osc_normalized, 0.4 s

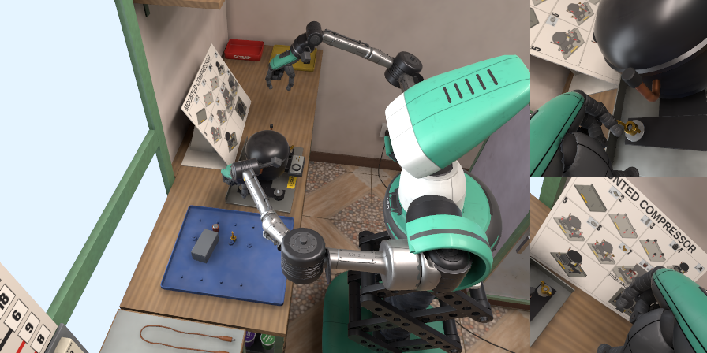R 486 -476 1039, -1 0 -100, 100 0 -1, 30, tips 15 16 125, 15 78 125, 6 44 74, -10 40 66, -21 39 59. L 571 -139 864, 1 0 -100, -49 87 -1, 26, tips 15 -16 124, 15 -71 124, 7 -43 74, -10 -40 66, -21 -39 59. Base. Camera 375 719 1848, 9 -68 -73, -99 -14 0

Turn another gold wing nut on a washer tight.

[0.000, 0.000, 0.000, 0.000, 0.000, 0.000, 0.36, 0.000, 0.000, 0.000, 0.000, 0.000, 0.000, 0.000, 0.000, 0.000, 0.000, 0.000, 0.000, 0.000, 0.000, 0.000, -0.156, -0.078, 0.001, 0.000, 0.000, 0.000, 0.37, 0.000, 0.000, 0.000, -0.006, -0.024, 0.004, 0.000, 0.000, 0.000, 0.000, 0.000, 0.000, 0.000, 0.000, 0.000, 0.000, 0.000, 0.000]
